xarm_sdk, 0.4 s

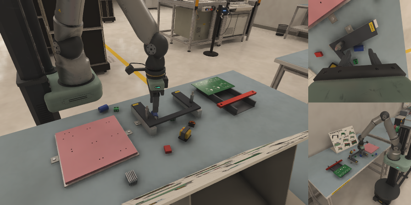R 251 -367 63, 0 0 -100, 37 93 0, 54. Base. Camera -47 -851 460, 43 70 -56, 86 -51 2
arm.set_servo_cartesian([250.8, -367.1, 62.8, -179.9, -0.2, 158.0])
arm.set_gripper_position(421)
base.move(0.0, 0.0, 0.0)

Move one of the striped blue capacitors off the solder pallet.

arm.set_servo_cartesian([251.7, -368.3, 31.1, -180.3, 0.1, 157.2])
arm.set_gripper_position(375)
